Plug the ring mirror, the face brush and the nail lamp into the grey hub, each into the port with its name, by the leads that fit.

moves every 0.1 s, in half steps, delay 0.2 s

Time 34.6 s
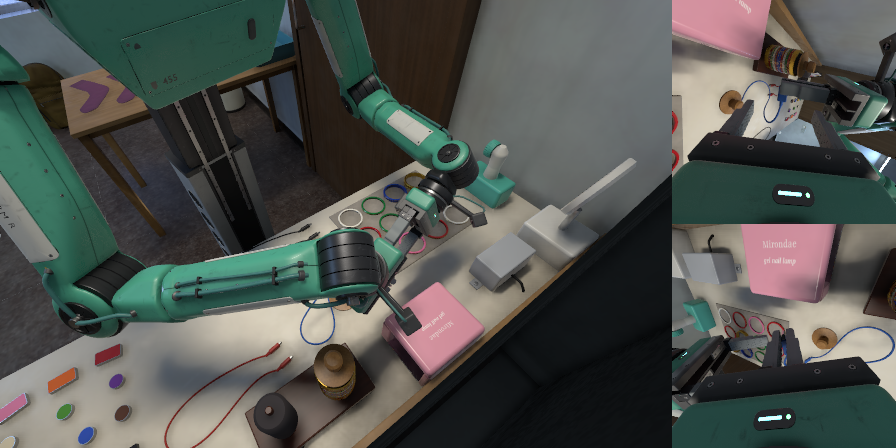C550 R517636320533588534439547437008e408607303 L517630328439547437467412466086e512611447

hold
L491510491500500500460
L483520479500500500460
L477522475500500498460
L479518477500498498474
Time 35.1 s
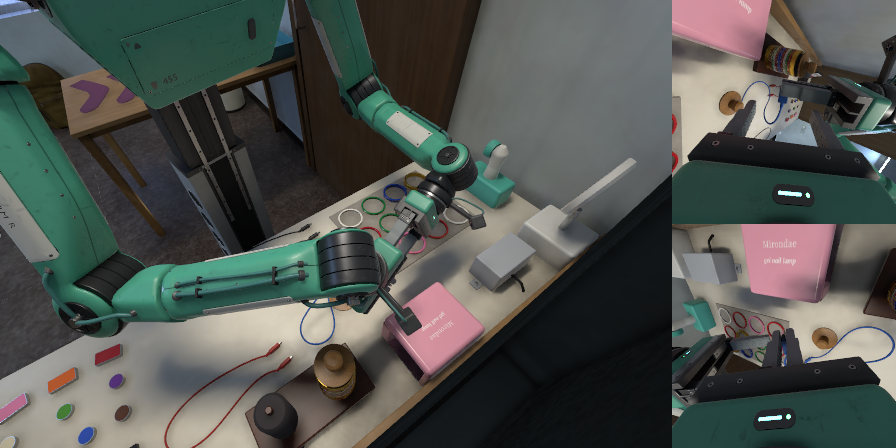C550 R517636320533588534439547437008e408607303 L516631327438547437467412466069e512611447

L482512481
L484510486500500500500
hold
hold
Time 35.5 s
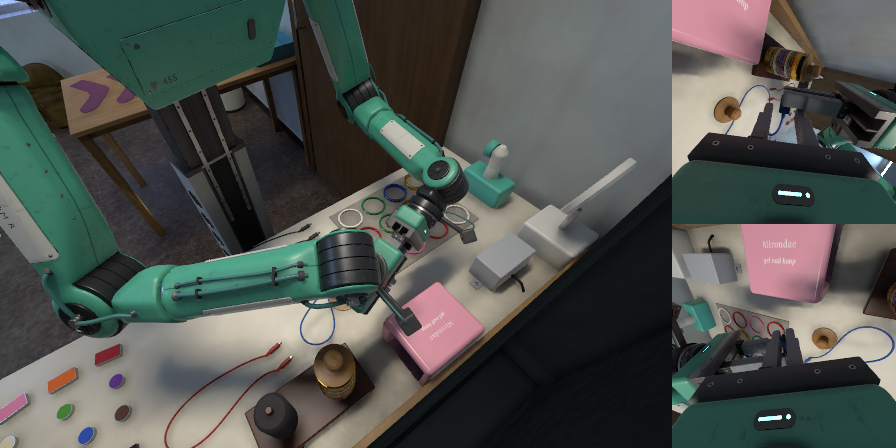C550 R517636320533588534439547437008e408607303 L513635322439548437467412466032e509612443

hold
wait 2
L498500502
hold
hold
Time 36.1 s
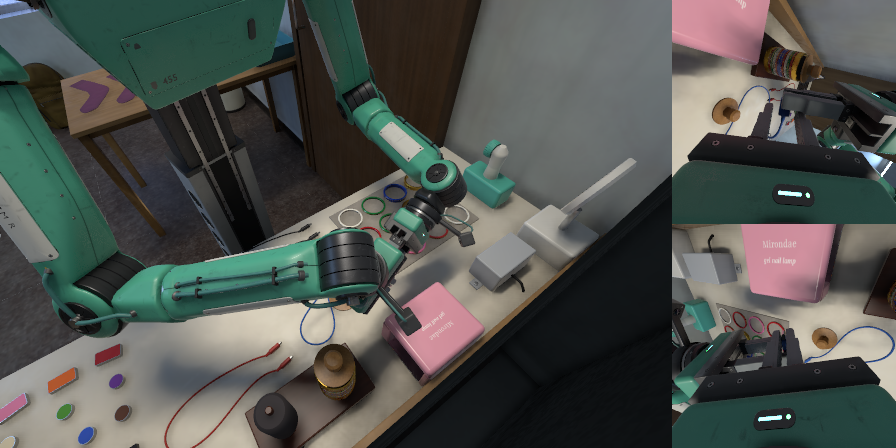C550 R517636320533588534439547437008e408607303 L512636322439548437467412466032e509613442

hold
L498498502500500500468
hold
hold
hold
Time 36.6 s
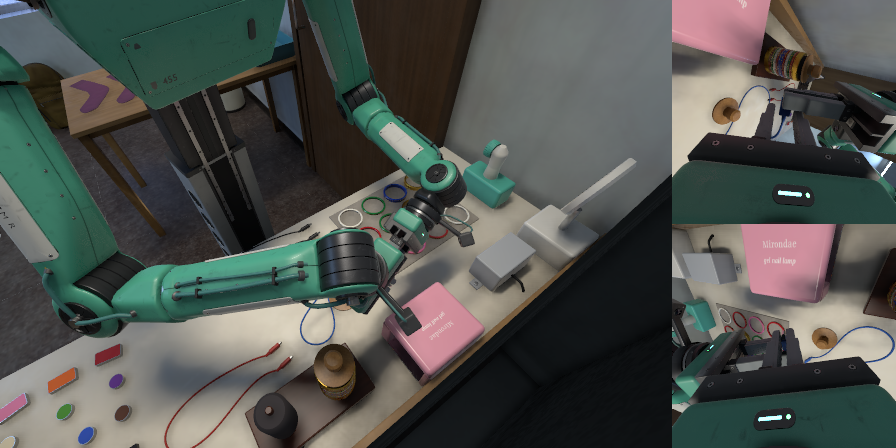C550 R517636320533588534439547437008e408607303 L512636322439547437467412466017e509613442

hold
hold
R498498500500500500514
hold
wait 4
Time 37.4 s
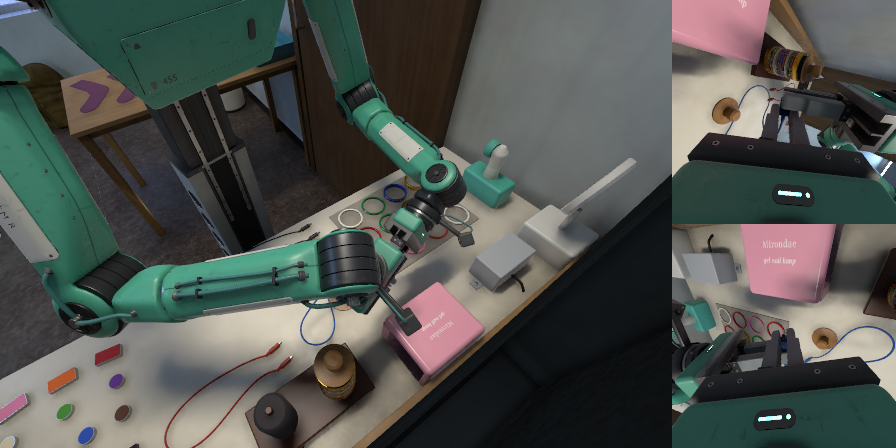C550 R517636320533588534439547437020e408607303 L512636322439548437467412466015e509613442

R497486495
R493464481
R484456484498488500500
R471470504492468501500
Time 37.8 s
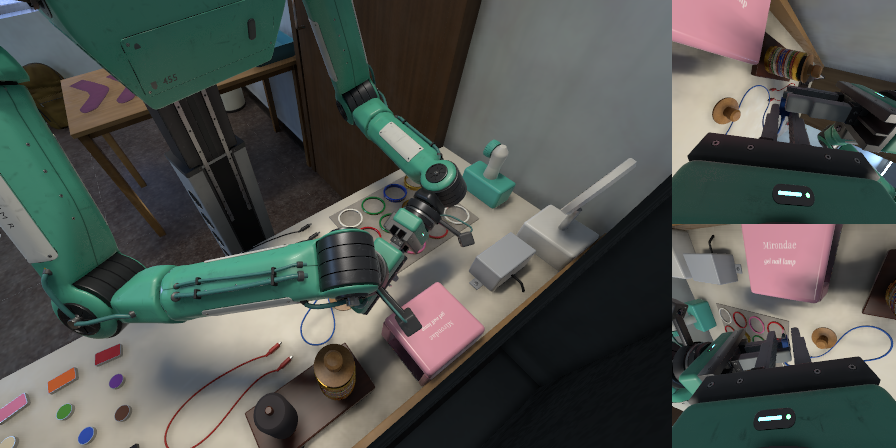C550 R517634319533588534439547437022e408607303 L512636322439548437467412466015e509613442

R462492529488452500500
R457508545486442500500
R456520552486438500500
R456522552486436500500
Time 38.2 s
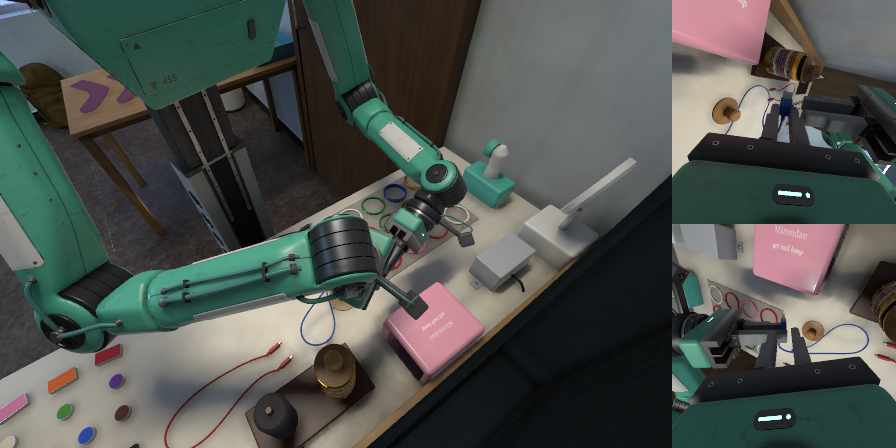C550 R511630321525590535457543421022e408604297 L512636322439548437467412466015e509613442

R454526556486436502500
R457522550484436500500
R459522551486436500500
R457522550486436500500
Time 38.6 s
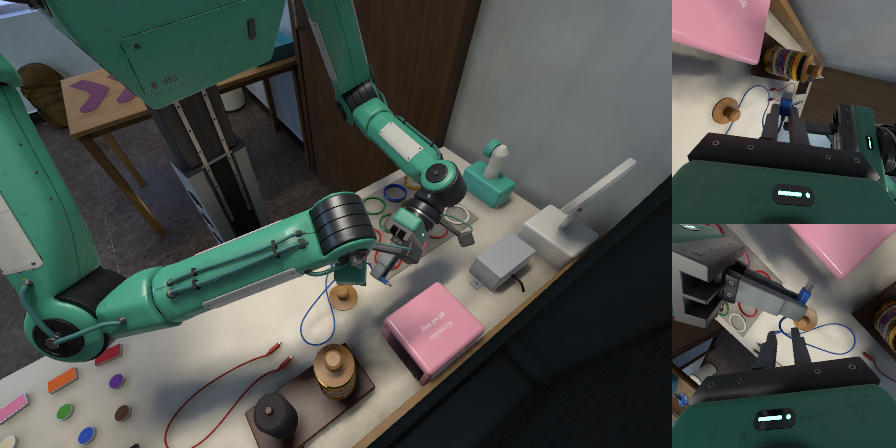C550 R502635332509594533497533406022e409602294 L512636322439548437467412466015e509613442

R461522549486438500500
R463522547486438500500
R467526548486436498500
R471528546486436496500
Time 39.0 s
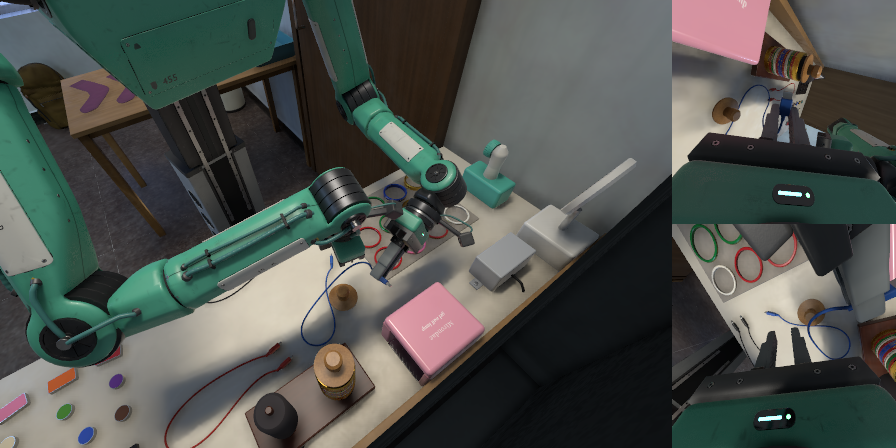C550 R494640342495597523541523412022e412600292 L512636322439548437467412466015e509613442

R478530545489438494500
R484530542489442494500
R489528537491450493500
R494524527495462493500
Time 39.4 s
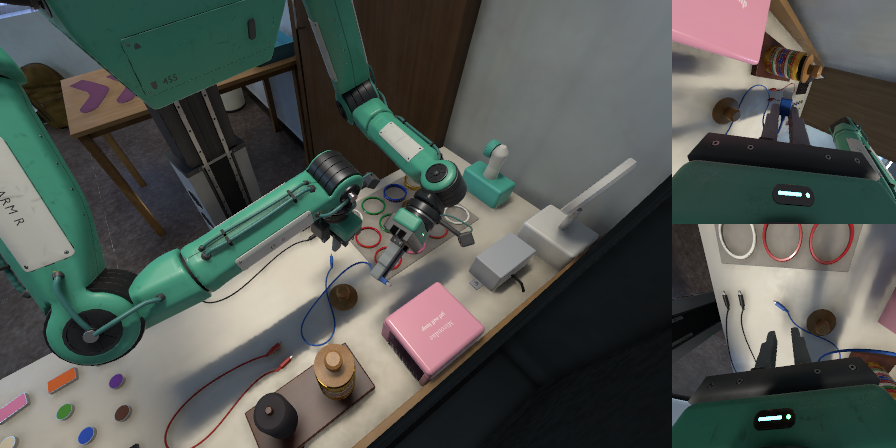C550 R489646352491599511577514437022e418598292 L512636322439548437467412466015e509613442

R497518520499472496500
R500514514498480498500
R500516514499478496500
R501522520497470494500
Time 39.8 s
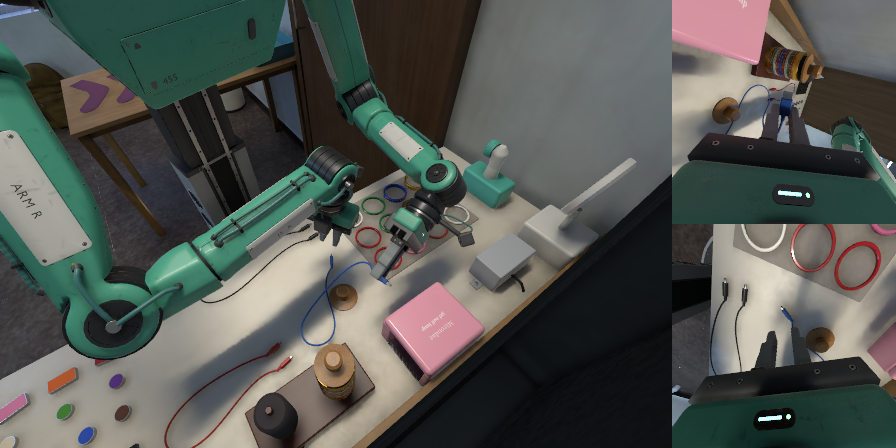C550 R488651357492600505591509459022e423598293 L512636322439548437467412466015e509613442

R502526527497462492500
R504532529497456492500
R503532525497460492500
R500526514499468494500
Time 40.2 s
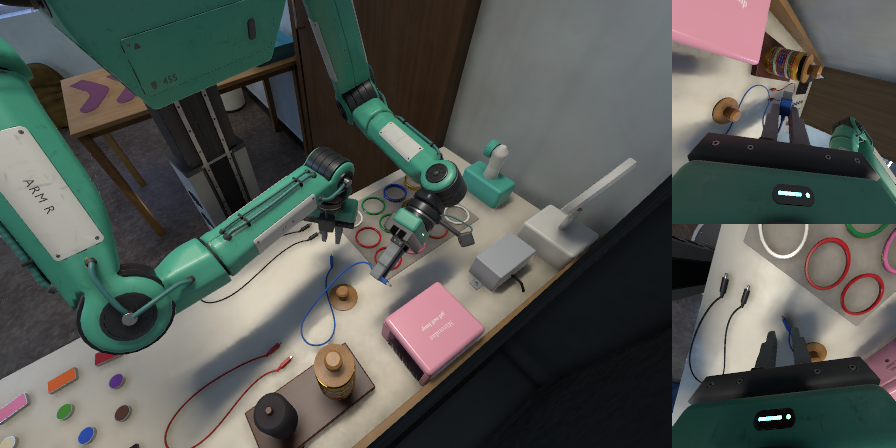C550 R489656361496600501598504481022e426597294 L512636322439548437467412466015e509613442

R499516506499480496500
hold
hold
hold
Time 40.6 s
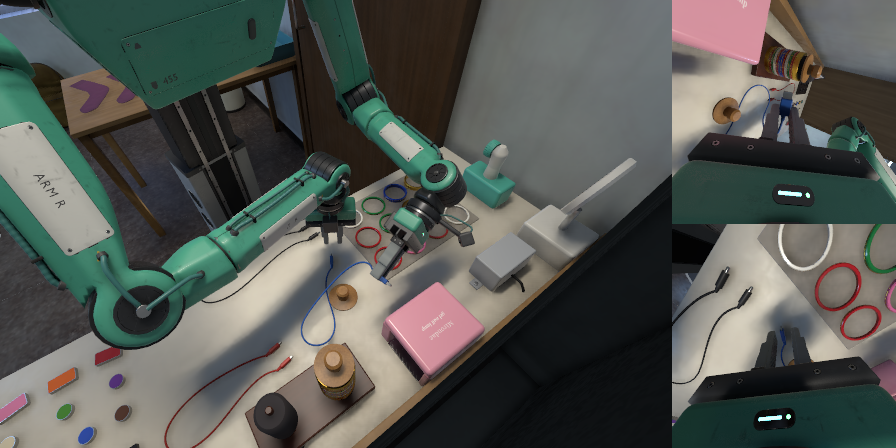C550 R489661364500600499600500502022e429596295 L512636322439548437467412466015e509613442

R493522491502500500500
R488544482502498500500
R486554482500496500500
R489548490
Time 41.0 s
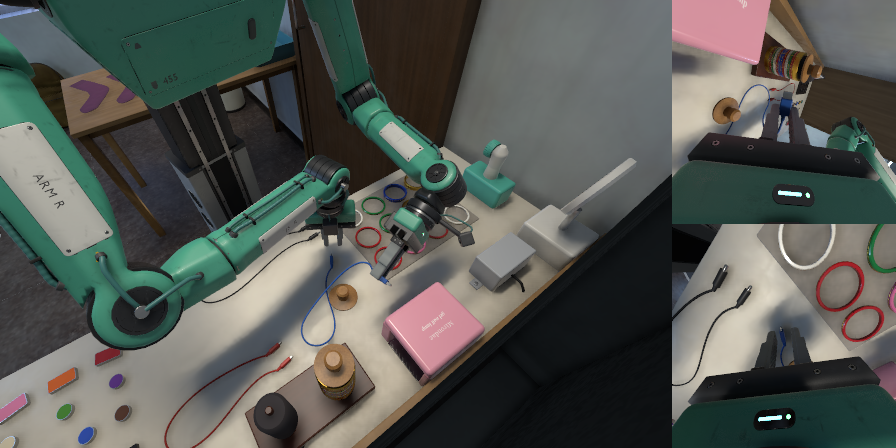C550 R489664363500600500600500502022e428596295 L512636322439547437467412466015e509613442

R494540497
R498526500
R500512500
hold
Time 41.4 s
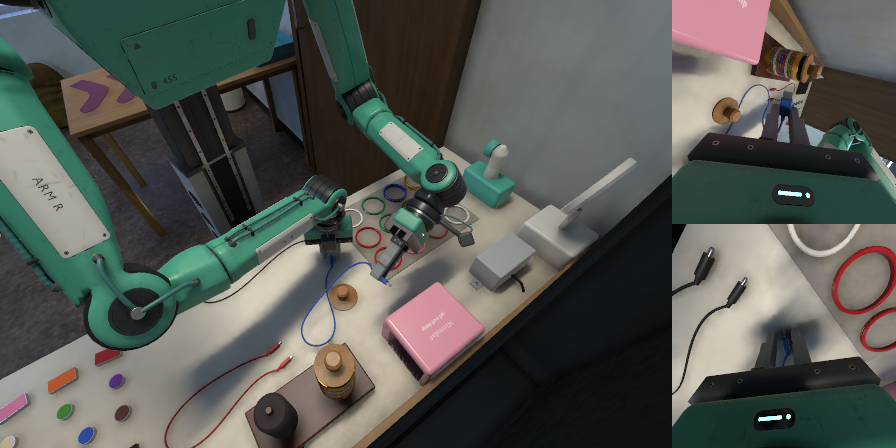C550 R487674361500600500600500504022e425598295 L512636322439548437467412466015e509613442

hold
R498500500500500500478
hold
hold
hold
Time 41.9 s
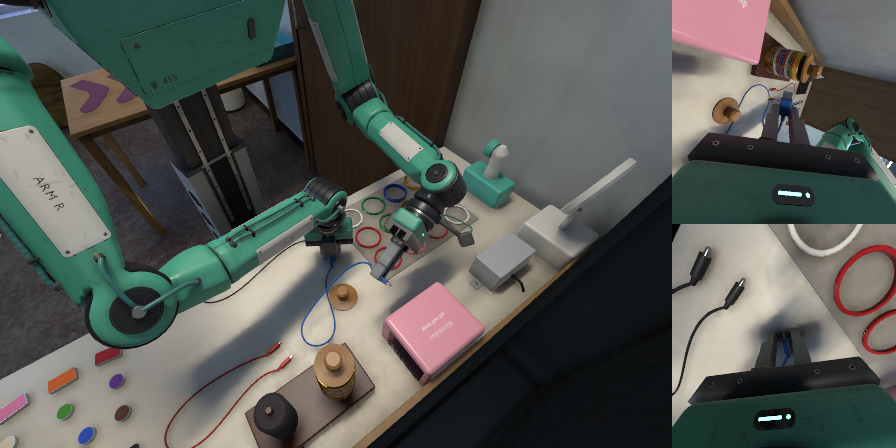C550 R488675361500600500600500504016e425598296 L512636322439548437467412466015e509613442

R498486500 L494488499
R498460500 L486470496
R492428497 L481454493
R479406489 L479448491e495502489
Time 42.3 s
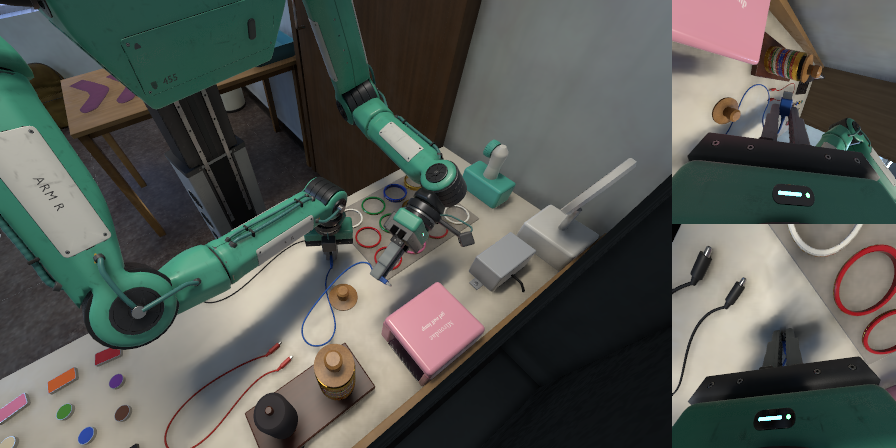C550 R487674361500600500600500504007e425598295 L512635322439547437467412466015e509613442

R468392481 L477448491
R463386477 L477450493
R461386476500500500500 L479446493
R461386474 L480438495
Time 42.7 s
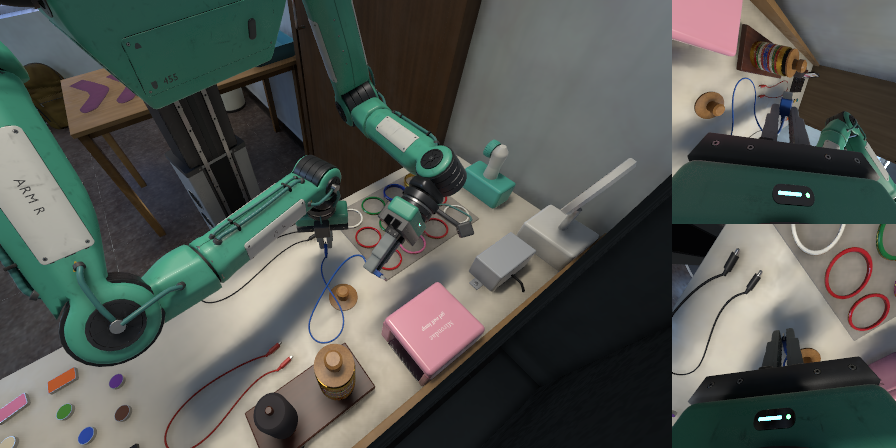C550 R484656359500600500600500503008e424594288 L508625320439548437467412466015e508613441

R465384477500504502500e500466460 L486434498503502496500
R472384480501508504500e520452456 L495434503505502495500
R482394483503514506500e539434453 L505444509507502495500
R495412489505520507500e551424455 L511460510505500495500
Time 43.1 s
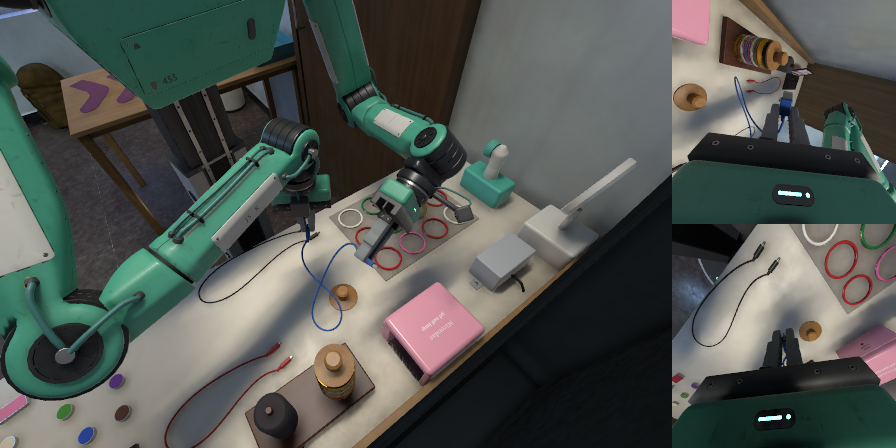C550 R478635354501600500600499503007e422588280 L505615319439548437467412466015e510613438

R505434497505522507500e545436468 L522470517507502493500
R506456501503518506500e533456482 L538470530510504489500
R512464502505518507500e526466487 L562472545514504486500
R524462501507524507500e528462486 L588482561517504482500
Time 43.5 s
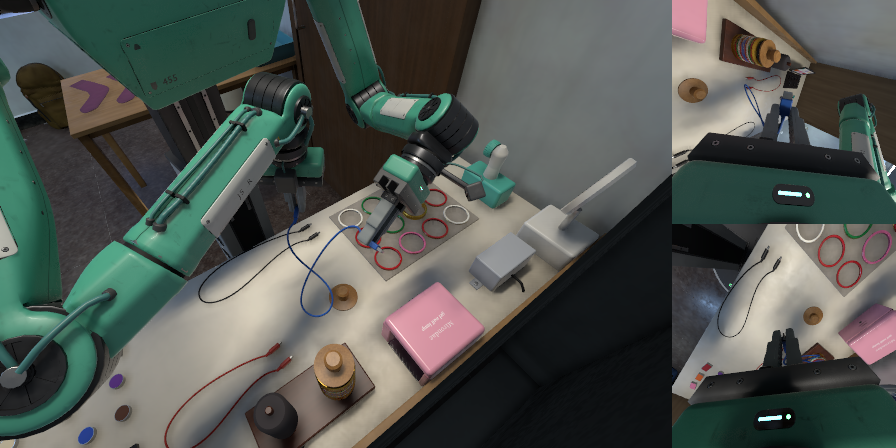C550 R475615351497600503600503492007e430574271 L506605320441553440463415462015e516611436

R547460498511536510500e527466492 L605492573519506480500
R573464496514548512500e524482503 L612500578519506480500
R596474495518556513500 L614504579519506480500
R612484491519560511500 L614504579521506479500
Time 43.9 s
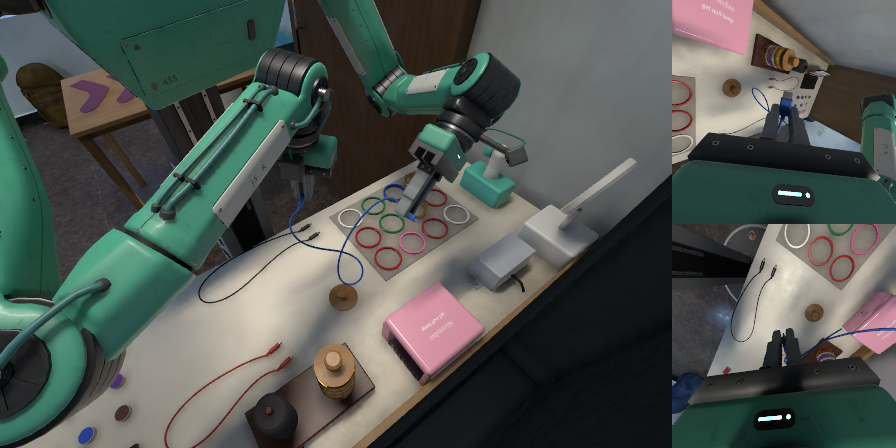C550 R481606350492599509596510472007e436567269 L524600332446567449451426454015e531604441

R620492491521560507500 L612502578521506479500
R625496489522560505500 L612502578519504478500e571428554
R627498489522560503500 L611506576519504478500e563428553
R629496490522562501500 L609516574519506476500
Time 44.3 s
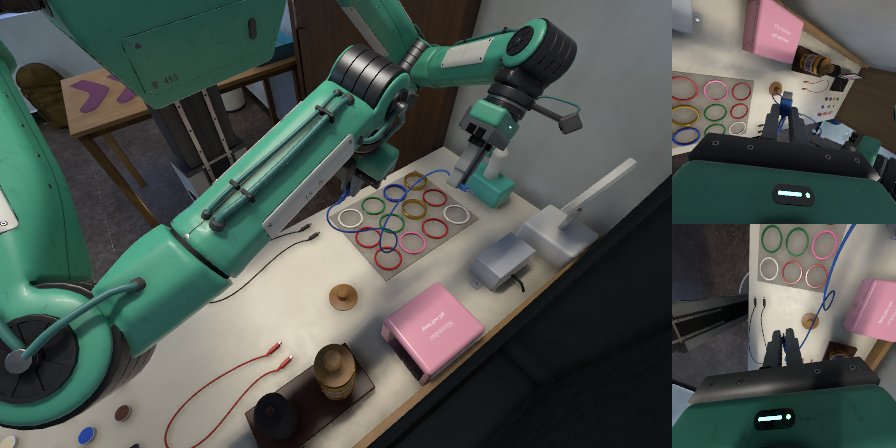C550 R504602348491596527575524438007e442568273 L549601349455581461439441447015e544593450

R629498490522562499500e528526546 L596534566519506476500
R627500487523562495500 L581552556517504478500
R621510487523562493500 L563568543515504480500
R613524485521562491500 L548580533515504480500
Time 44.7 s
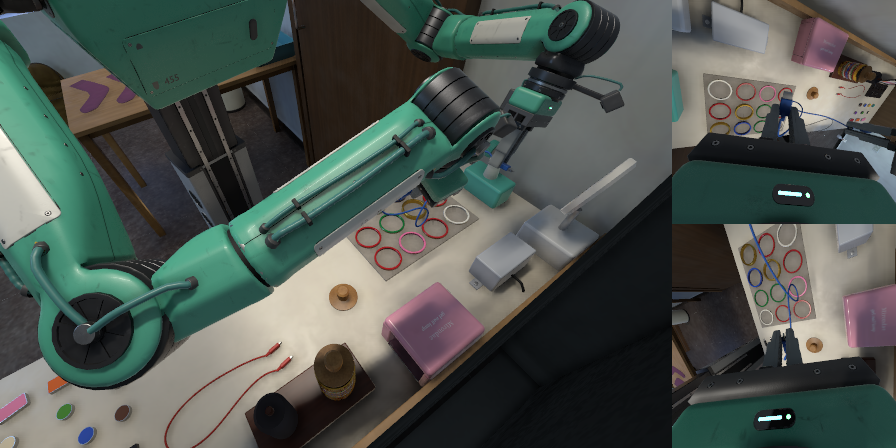C550 R532602346504590543541538417007e448572281 L572605364468591474429459443015e555580460

R598546489520560489500 L539584528513504482500
R582562489518558486500 L533584523512504484500
R566572489514554486500 L531586523512504484500
R552578491512548486500 L531586523511504481500
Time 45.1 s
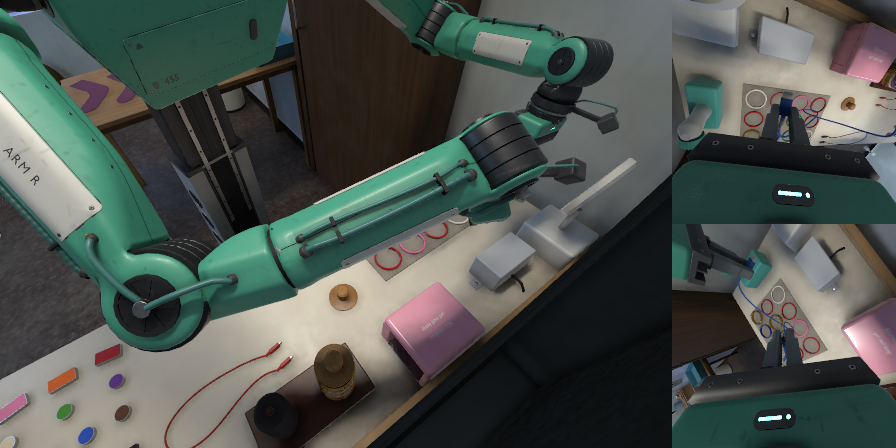C550 R556607343529581551506551414007e452578290 L584622371480597485422475442015e555579463

R546580492512546486500 L531584523511504481500
R540582491510544485500 L529582522510504483500
R533570493508538487500 L526572518510502485500
R525554495507530491500 L520554515508502489500
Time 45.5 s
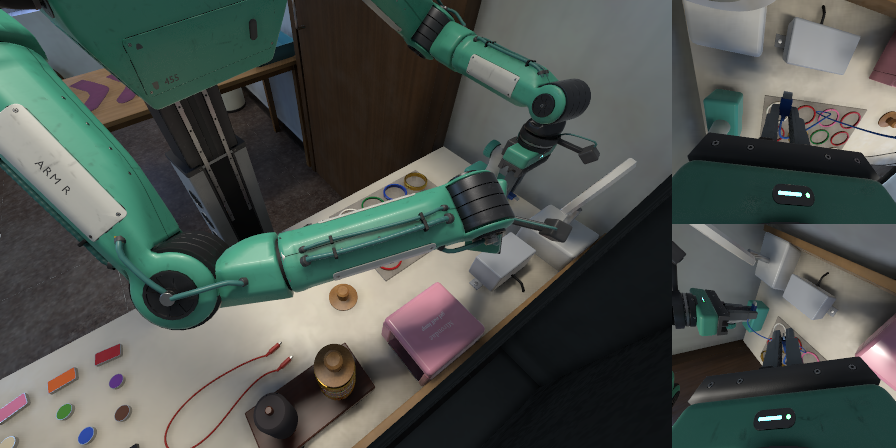C550 R569623341553572544481561423007e448588299 L592640376492599494419490443015e553581462

R515532496505520495500 L513532510505502493500
R504514499
hold
hold
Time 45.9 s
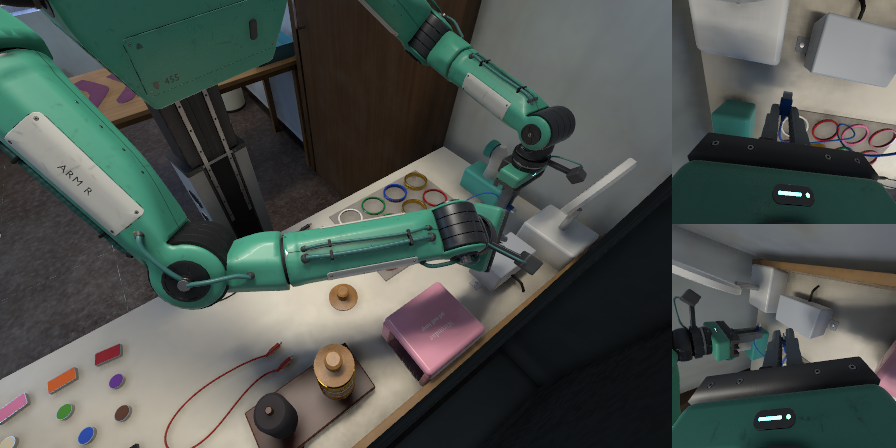C550 R575635340566566535468567432007e446594308 L597653380499600499417499444015e552583460

L498498500
R496498501
hold
hold
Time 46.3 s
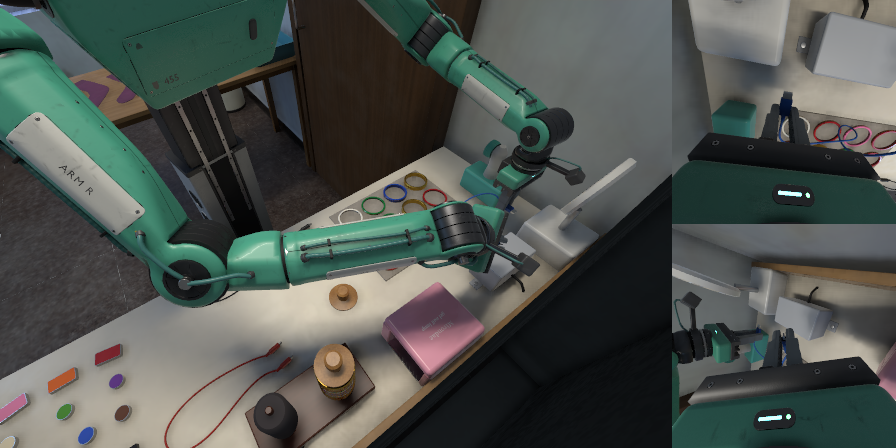C550 R575635340567566534468567433007e446594308 L597653380500600500417500444015e552584460

L496496499
R496496499
L496496499
L496496499
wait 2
L482512485
R496498499 L468528471
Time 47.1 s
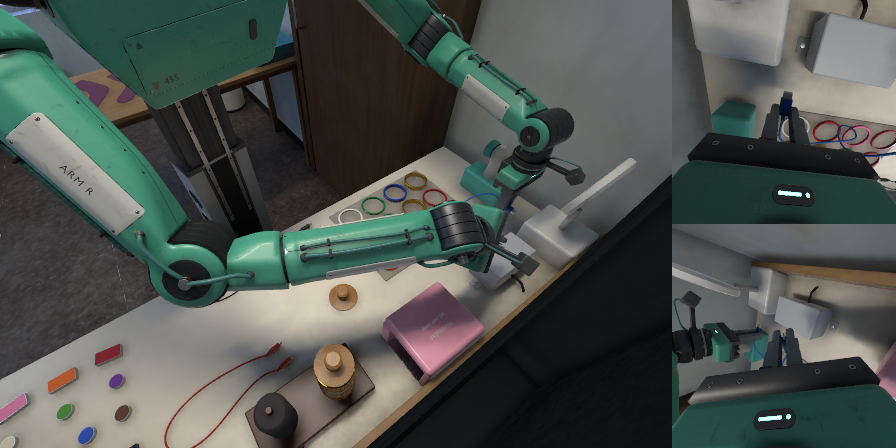C550 R575635340567566534468567432007e446594308 L597653379500600500417500444015e552584460

L455538459500500498500
L455540457
L464540469498500498500
L482536483
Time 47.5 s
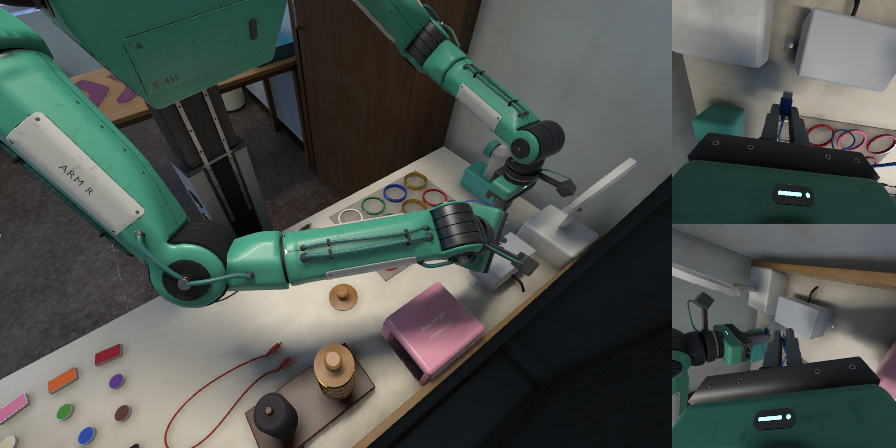C550 R575635340567566534468566432007e446594308 L592658374500600500417500444015e550587456

L495526493
L501514496
L501504496
hold
